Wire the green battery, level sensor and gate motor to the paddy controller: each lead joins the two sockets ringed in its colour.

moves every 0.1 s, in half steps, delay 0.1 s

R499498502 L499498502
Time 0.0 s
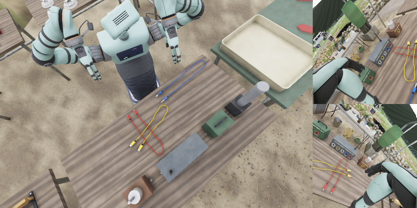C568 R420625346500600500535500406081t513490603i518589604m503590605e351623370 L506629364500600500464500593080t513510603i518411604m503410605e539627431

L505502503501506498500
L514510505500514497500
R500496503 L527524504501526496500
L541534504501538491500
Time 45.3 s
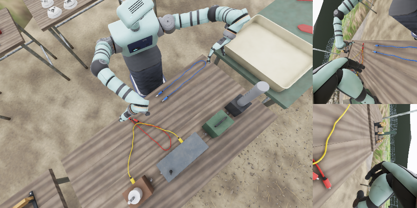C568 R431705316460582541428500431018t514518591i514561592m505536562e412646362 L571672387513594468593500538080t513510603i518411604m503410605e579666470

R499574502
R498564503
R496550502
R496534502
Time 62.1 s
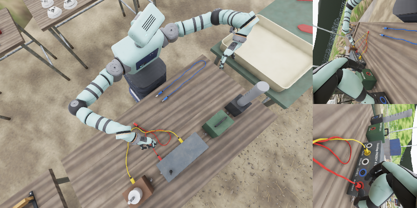C568 R468709266505584446600500509014t514521591i514558591m506537562e377663318 L585672378521594473579500561080t513510603i518411604m503410605e582667462

R466480525500564500500
R467480523498564499500
R465480522497564500500
R464482524499564502500t500499500i500501500
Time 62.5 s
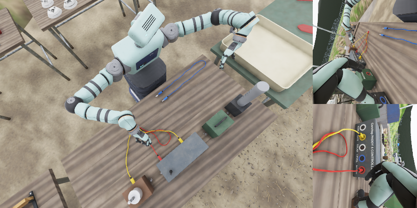C568 R459705271479584450592500461015t514520590i514559591m506537562e375661320 L585672378521594473579500561080t513510603i518411604m503410605e582667462

R466482525502564501500
R464482524502564501500e534490482
R464484524500564503500e540488482
R462482522500564503500t500499500i500501500e539488483
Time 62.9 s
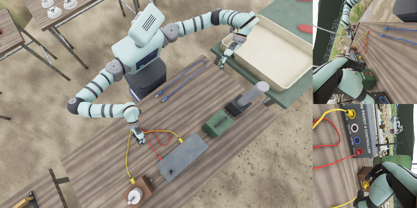C568 R451702276458584465563499423016t513519590i514560591m506537562e380659317 L585672377521594473579500561080t513510603i518411604m503410605e582667462

R463482521500564503500e539482486
R463482521502564501500
R462484522502564501500
R461484524502564504500t500499500
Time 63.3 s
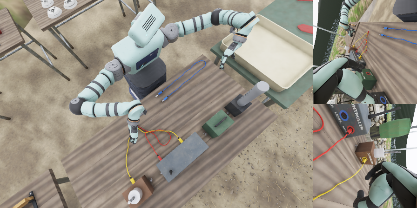C568 R442698281446583488520499402018t513518590i514561591m506537562e386655316 L585672377521594473579500561080t513510603i518411604m503410605e582667462

R461482524503564502500e534442511
R462482522503564502500i500501500e532430520
R461482521502560501500e533434523
R465484519502554501500e528444522
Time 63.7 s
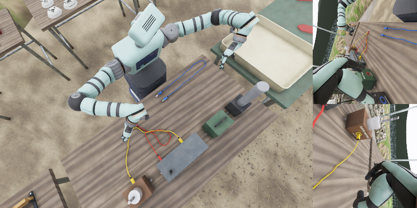C568 R434695287446583515472500404018t513518590i514561591m506537562e391644318 L585672378521594473579500561080t513510603i518411604m503410605e582667462

R472486515502540501500e525460517
R483490510502526501500
R491494506502514501500
hold
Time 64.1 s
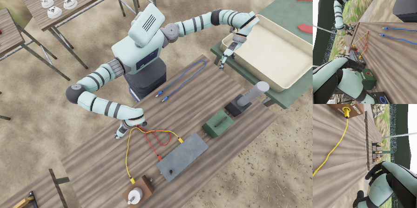C568 R428693290453582532444500417019t513518590i514562592m506537562e395634323 L585672378521594473579500561080t513510603i518411604m503410605e582667462

hold
R499496502 B500501500
B500510500
B499525500
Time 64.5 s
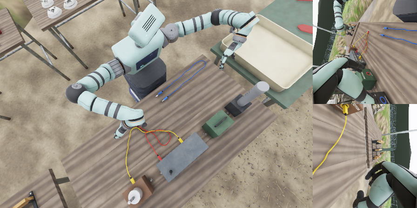C568 R428693290453582533442500418019t513518590i514562592m506537562e395634323 L585672378521594473579500561080t513510603i518411604m503410605e583667462

B498537500
B498542500
B499538500
B499525500
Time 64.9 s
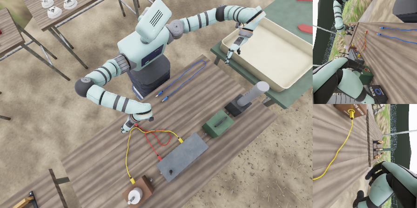C568 R439692300453582533442500418019t513518590i514562592m506537562e407633332 L597672387521594473579500561080t513510603i518411604m503410605e593667472

hold
hold
hold
hold
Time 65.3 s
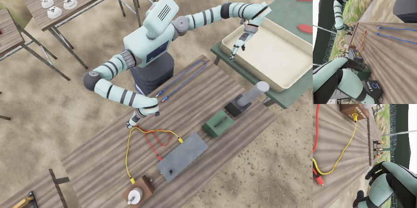C568 R444693304453582533442500418019t513518590i514562592m506537562e411634336 L601672391521594473579500561080t513510603i518411604m503410605e599667475

hold
hold
hold
hold
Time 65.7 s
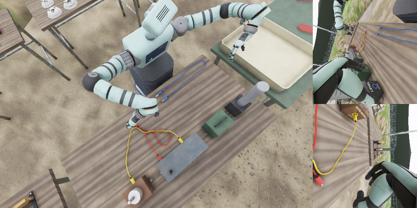C568 R444692304453582533442500418019t513518590i514562592m506537562e411634336 L602672391521594473579500561080t513510603i518411604m503410605e598667476

R496516499
R497536500
R498558499
R498576499
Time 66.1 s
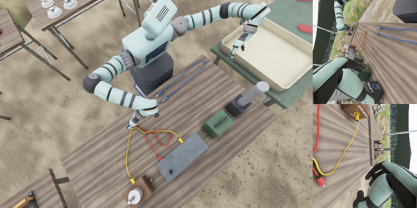C568 R444697304453582533442500418019t513518590i514562592m506537562e412636335 L601672391521594473579500561080t513510603i518411604m503410605e598667475

R498582499
R498580499e513546470
R497574500
R499564502500498497500
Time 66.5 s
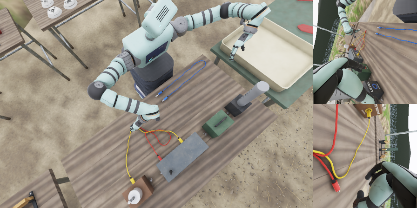C568 R444715303452581533442500418019t513518590i514562592m506537562e414644329 L601672391521594473579500561080t513510603i518411604m503410605e598667476

R499548502
R499534502
R499516502
hold
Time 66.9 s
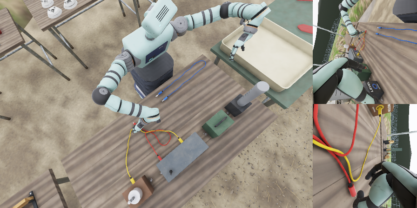C568 R444727303453582533443500418019t513518590i514562592m506537562e417650326 L601672391521594473579500561080t513510603i518411604m503410605e598667476

hold
R489504512t501502500i500497500
R481512521i500498499m500500499
R482518519i500498500m499500500
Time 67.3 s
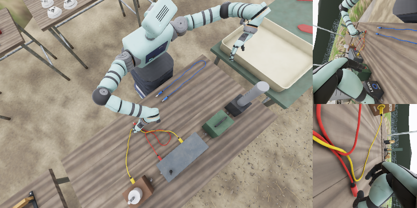C568 R443729304453582533443500418019t513518590i514561592m506537562e416651326 L601672391521594473579500561080t513510603i518411604m503410605e598667476

R486522512t500501500i500499500
R491520506t500503499i500497499m500500499
R496514502t500499500i500499500m501500500
R498508503t500501499i500497499
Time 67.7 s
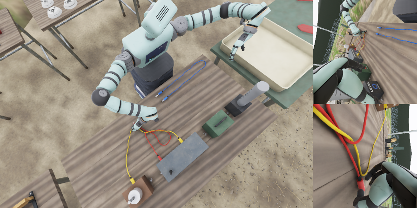C568 R440733306453582533443500418015t514520590i514559591m505537562e414653325 L601672391521594473579500561080t513510603i518411604m503410605e598667476

Rt500500501i500500501m500500501
Rt500501500i500499500
Ri500499501
Rt500505500i500495500
hold
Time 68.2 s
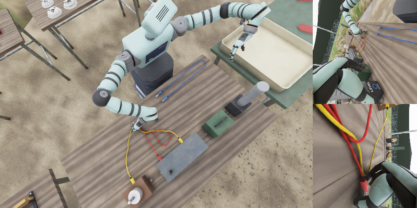C568 R440735307453582533443500418013t514521590i514557591m505537562e415653325 L601672391521594473579500561080t513510603i518411604m503410605e598667476

Ri501495500
Ri501495500
Rt501502500i501495500
Ri500495500
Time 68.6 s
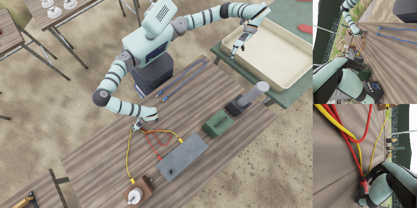C568 R440735307453582533443500418006t514526591i515552592m505537562e415653325 L601672391521594473579500561080t513510603i518411604m503410605e598667476

Rt500501500i500499500
Rt500501499i500497499m500500499
Rt500504498i501495497m500500497
Rt501506497i502493496
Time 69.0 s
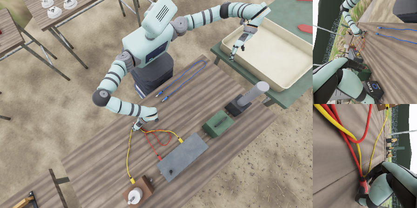C568 R440735307453582533443500418005t515526591i515550592m505537562e415653325 L601672391521594473579500561080t513510603i518411604m503410605e598667476

Rm500500497
Ri501493497m500500497
hold
Rm500500497
